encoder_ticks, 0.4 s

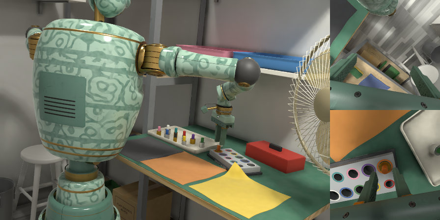R joints 84 94 -100 119 -124 79 -126, 336 -459 79, 1 1 -100, 76 65 2, 31. L joints 108 49 -91 138 132 -108 124, 341 169 232, 0 0 -100, 0 100 0, 110. Torso joints 282. Base. Camera -1096 -669 519, 93 30 -22, 33 -94 8
3006,3118,913,3397,643,2943,615,31,3273,2601,1008,3615,3546,815,3456,110,282,0,0,2048

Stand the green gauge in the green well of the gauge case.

3015,3101,937,3403,639,2984,595,31,3273,2601,1008,3614,3546,815,3455,110,282,0,0,2048
